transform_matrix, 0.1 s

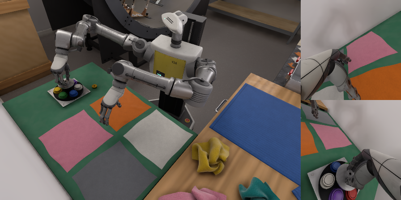R 582 -429 912, 0 1 -100, 97 26 0, 22, tips 15 31 134, 25 69 135, 7 70 135, -11 46 60. L 623 -72 905, 0 0 -100, -100 0 0, 104, tips 9 10 133, 25 -112 135, 6 -113 135, -11 -113 131. Base. Camera 1041 351 1593, -62 -32 -71, -50 86 6
right matrix: -0.261 0.965 0.003 0.582 0.965 0.261 0.007 -0.429 0.006 0.005 -1.000 0.912; gripper: 0.022; thumb: 0.015 0.031 0.134; index: 0.025 0.069 0.135; middle: 0.007 0.070 0.135; ring: -0.011 0.046 0.060
left matrix: 0.000 -1.000 -0.002 0.623 -1.000 0.000 0.002 -0.072 -0.002 0.002 -1.000 0.905; gripper: 0.104; thumb: 0.009 0.010 0.133; index: 0.025 -0.112 0.135; middle: 0.006 -0.113 0.135; ring: -0.011 -0.113 0.131
base: 0.000 0.000 0.000

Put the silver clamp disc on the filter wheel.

right matrix: -0.261 0.965 0.005 0.581 0.965 0.261 0.016 -0.430 0.014 0.009 -1.000 0.911; gripper: 0.007; thumb: 0.014 0.049 0.129; index: 0.025 0.061 0.133; middle: 0.007 0.061 0.131
left matrix: 0.000 -1.000 -0.001 0.623 -1.000 0.000 0.001 -0.072 -0.001 0.001 -1.000 0.905
